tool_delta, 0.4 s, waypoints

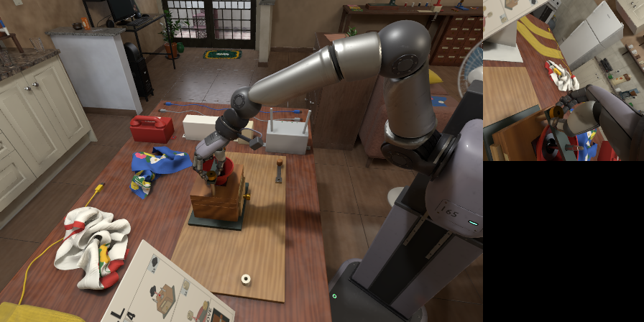R -82 440 473, 0 100 1, -96 0 -27, 17, tips 13 25 104, 20 55 105, 5 54 104, -8 34 49. Base. Camera 1501, -1 65 76, 100 1 0

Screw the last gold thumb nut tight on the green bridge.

R502501500500500607485t504520493i497488496m500492497r500501499 B500500500
